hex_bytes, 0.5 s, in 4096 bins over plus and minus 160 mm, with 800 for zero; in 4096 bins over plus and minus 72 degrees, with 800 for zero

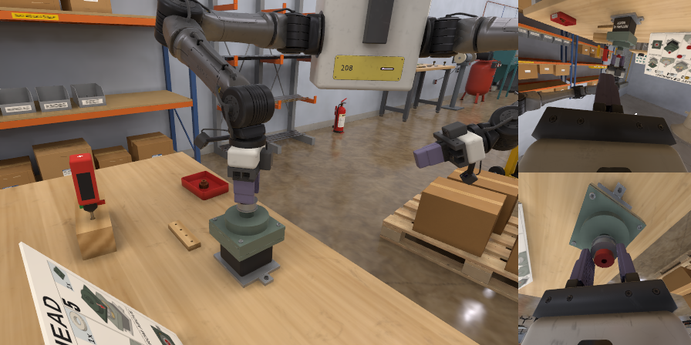R -18 287 549, 0 100 0, 20 0 98, 38. L 363 236 628, -91 42 4, -5 0 -100, 0. Base. Camera 467, 1 41 91, 100 -2 0

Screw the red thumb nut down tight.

7FE8058037FD80B17E99C800800800800800800FF6800800800
